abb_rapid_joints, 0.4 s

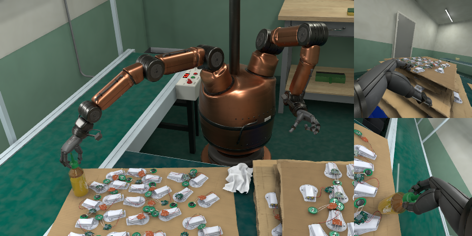R joints 73 54 -8 40 -4 29 9, 196 -869 156, 0 -1 -100, 13 -99 1, 26, tips 13 21 104, 18 58 105, 3 60 105, -10 53 103. L joints -14 65 -12 130 -10 -92 51, 485 1 170, 52 -76 -40, -85 -43 -30, 81, tips 13 11 103, 20 -89 104, 5 -89 105, -9 -34 56. Torso joints 135. Camera 1469 -962 1043, -79 34 -51, 43 90 -7
T_ROB_R: MoveAbsJ [73.5,54.5,-8.0,39.8,-3.7,29.0,9.2], vmax, fine, tool0;
T_ROB_R: g_MoveTo 25.8;
T_ROB_R: Set_thumb [12.6,20.9,104.3];
T_ROB_R: Set_index [17.7,58.0,105.1];
T_ROB_R: Set_middle [2.9,60.5,105.2];
T_ROB_R: Set_ring [-10.2,53.4,102.6];
T_ROB_L: MoveAbsJ [-14.3,64.6,-12.3,130.4,-10.3,-91.6,50.7], vmax, fine, tool0;
T_ROB_L: g_MoveTo 80.6;
T_ROB_L: Set_thumb [12.6,10.6,103.2];
T_ROB_L: Set_index [19.8,-88.9,104.3];
T_ROB_L: Set_middle [5.3,-89.4,105.3];
T_ROB_L: Set_ring [-8.7,-33.9,55.9];
Set_torso [135.4];

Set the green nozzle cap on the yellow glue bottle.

T_ROB_R: g_MoveTo 52.5;
T_ROB_R: Set_thumb [12.5,1.0,104.4];
T_ROB_R: Set_index [17.7,77.4,105.1];
T_ROB_R: Set_middle [2.7,77.8,105.3];
T_ROB_R: Set_ring [-10.2,74.5,102.6];
T_ROB_L: Set_thumb [12.6,10.3,103.3];
T_ROB_L: Set_index [19.9,-89.0,104.3];
T_ROB_L: Set_middle [4.8,-89.5,105.3];
T_ROB_L: Set_ring [-8.7,-33.9,55.8];
